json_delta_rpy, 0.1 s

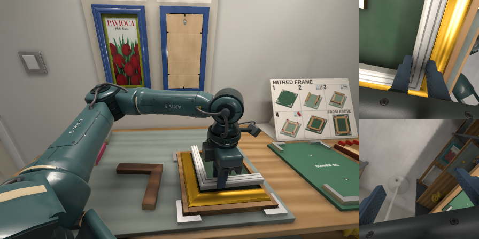R 323 -355 337, 0 0 -100, 0 100 0, 110. L 392 146 68, 6 -1 -100, -74 -67 -4, 23. Base. Head 37 24. Camera 103 56 366, 73 56 -40, 61 -79 0

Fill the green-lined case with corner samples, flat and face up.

{"left": {"position": {"x": -1.3, "y": 0.1, "z": -2.5}, "grip": 0.11}}
